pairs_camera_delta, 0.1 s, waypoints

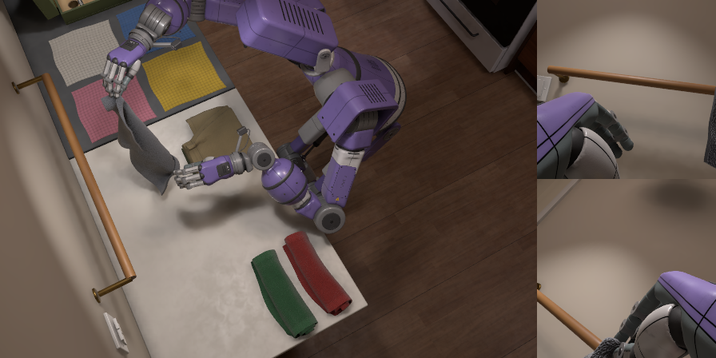R -384 -221 1363, -35 90 25, -29 15 -95, 0, tips 14 39 125, 20 55 126, 4 53 128, -13 47 122. L -239 -23 1492, -90 9 42, 36 -36 86, 42, tips 15 -19 124, 21 -75 125, 4 -76 125, -13 -76 122. Base. Camera 2415, 0 -44 -90

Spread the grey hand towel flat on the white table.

R: position x=-1 y=+0 z=+1 rotation rx=+0.1 ry=+0.4 rz=+0.3 thumb thumb_x=+6 thumb_y=+42 thumb_z=-25 index index_x=-1 index_y=-26 index_z=-13 middle middle_x=+2 middle_y=-19 middle_z=-11 ring ring_x=+0 ring_y=+1 ring_z=+0 | L: position x=-14 y=-21 z=-12 rotation rx=+19.1 ry=-9.4 rz=-0.4 grip=-1 thumb thumb_x=+0 thumb_y=+0 thumb_z=+0 index index_x=+0 index_y=+0 index_z=+0 middle middle_x=+0 middle_y=+0 middle_z=+1 ring ring_x=+0 ring_y=+0 ring_z=+0 | base forward=+0 left=+0 turn_left=+0.0
